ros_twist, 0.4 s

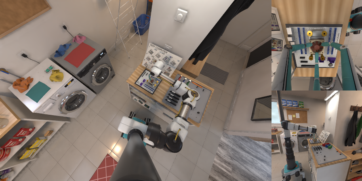R 575 12 91, 1 0 -100, -73 68 0, 40, tips 0 -26 199, 24 13 198, -22 13 199. Base. Camera 29 14 1066, 34 14 -93, 37 -93 0

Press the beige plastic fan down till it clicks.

twist: {linear: {x: 0.006, y: 0.002, z: 0.038}, angular: {x: 0.00, y: 0.00, z: 0.00}}
gripper: {position: 0.003}
thumb: {thumb_x: 0.000, thumb_y: 0.029, thumb_z: -0.008}
index: {index_x: -0.034, index_y: -0.020, index_z: -0.011}
middle: {middle_x: 0.033, middle_y: -0.020, middle_z: -0.013}
cmd_vel: {linear: {x: -0.001, y: 0.000}, angular: {z: 0.000}}
